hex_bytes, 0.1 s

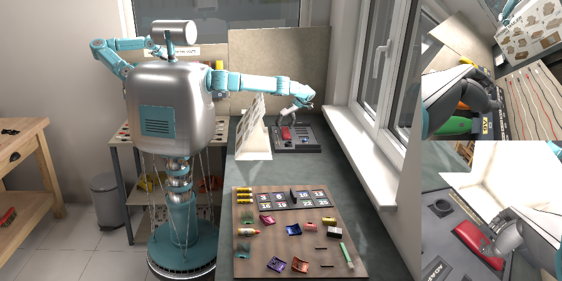R 383 806 1800, -5 100 1, -100 -5 -3, 45, tips 15 17 124, 21 77 125, 4 77 125. L -248 525 1992, 0 100 0, -96 0 -27, 30, tips 15 -25 125, 21 -69 125, 4 -69 125. Base. Camera 878, -2 44 90, 100 5 0

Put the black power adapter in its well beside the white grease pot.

84682F7E181380F62094C800800800800800800800800800800800800800800800B04800800800800800800800800800800800800
